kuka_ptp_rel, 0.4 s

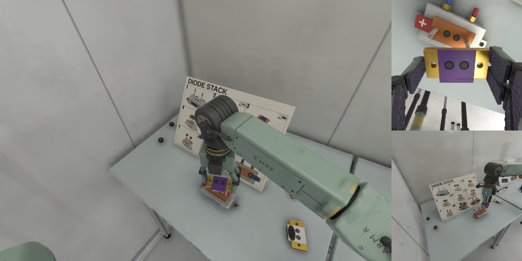R joints 24 113 -69 115 -60 97 59, 521 252 122, 0 0 -100, 62 -78 0, 75. Torso joints 591. Base. Camera 332 11 612, 36 64 -67, 81 -57 -11

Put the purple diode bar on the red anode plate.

PTP_REL {A1 -3.36, A2 -1.48, A3 -1.87, A4 -2.25, A5 -2.13, A6 0.63, A7 18.53}
GRIP(68.1)
SET_torso({t1 -1.2})
